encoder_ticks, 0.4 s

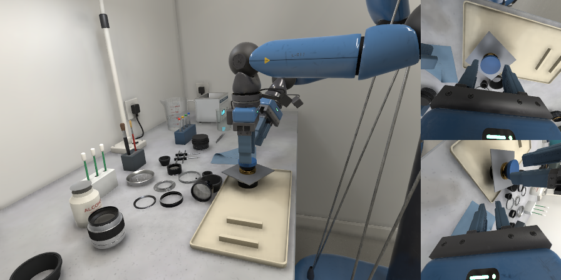R joints 10 -26 103 42 -53 21, 372 -146 84, 53 45 -72, 55 46 70, 22. L joints -35 11 81 0 -91 14, 423 -29 91, 0 0 -100, 37 93 0, 54. Torso joints 831. Base. Camera 544 517 330, -5 -94 -33, -99 8 -7
2162,1752,3218,2524,1444,2287,22,1645,2168,2965,2048,1012,2204,54,831,0,0,2048

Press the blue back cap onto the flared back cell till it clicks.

2161,1753,3217,2524,1444,2287,22,1682,2130,3084,2048,929,2167,70,831,0,0,2048
